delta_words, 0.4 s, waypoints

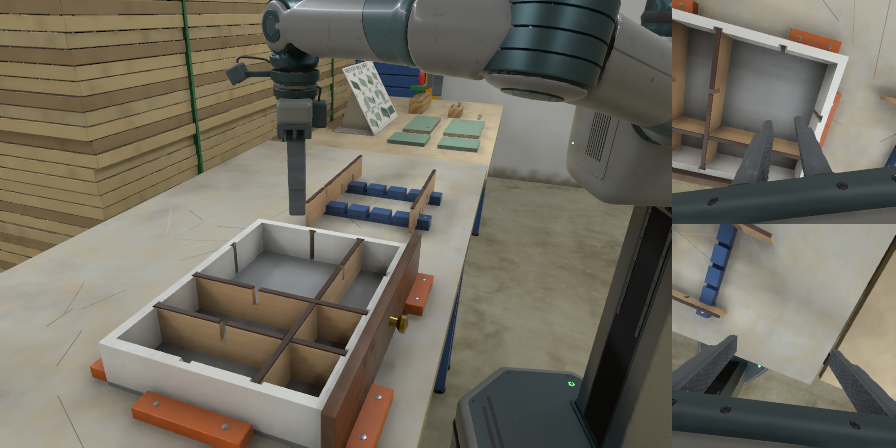R 261 183 1278, 0 100 0, 9 0 100, 128. L -57 280 691, 0 100 -1, -4 1 100, 30. Base. Camera 426, 1 42 91, 100 -1 0

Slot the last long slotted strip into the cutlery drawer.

R right 0 tipaway 0 L right 26 up 1 away 150 ccw 29 B500500500
